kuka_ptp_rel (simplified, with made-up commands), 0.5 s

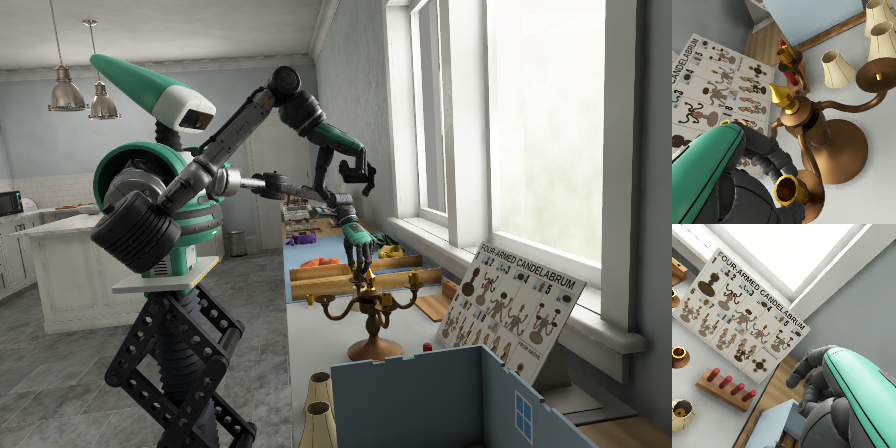R joints 47 70 -10 115 77 -95 20, 436 -335 463, -1 0 -100, 98 18 -1, 40, tips 15 9 117, 15 85 118, 6 43 74, -10 40 66, -22 39 59. L joints 75 51 -87 103 86 -47 -11, 473 94 203, -3 0 -100, -50 87 1, 22, tips 15 -27 125, 24 -64 126, 6 -64 125, -10 -43 57, -22 -41 52. Torso joints 359. Base. Camera 396 -1133 538, 2 99 -16, 100 -3 -8

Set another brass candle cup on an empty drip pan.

R: PTP_REL {A1 0.11, A2 -0.07, A3 -0.10, A4 -0.05, A5 -0.06, A6 -0.04, A7 -0.01}
R: GRIP(40.6)
L: PTP_REL {A1 -0.34, A2 -0.24, A3 0.06, A4 -0.55, A5 0.62, A6 0.07, A7 -1.43}
L: GRIP(7.3)
L: SET_thumb({thumb_x 0.0, thumb_y 0.2, thumb_z 0.3})
L: SET_index({index_x -0.2, index_y -1.0, index_z 0.1})
L: SET_middle({middle_x 0.0, middle_y -1.0, middle_z 0.4})
L: SET_ring({ring_x 0.1, ring_y 1.4, ring_z 2.5})
L: SET_little({little_x -0.1, little_y 1.5, little_z 2.7})
